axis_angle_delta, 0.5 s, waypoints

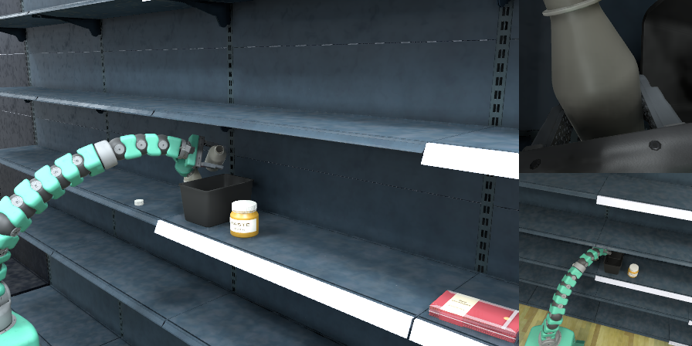R 715 -423 202, 78 -56 -26, -43 -19 -88, 62. Camera -603 -1616 541, 77 60 -22, 61 -79 0

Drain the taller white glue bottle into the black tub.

position: 1.3 2.9 0.4; rotation: 0.82 -0.55 0.16 12.4; gripper: 6.0
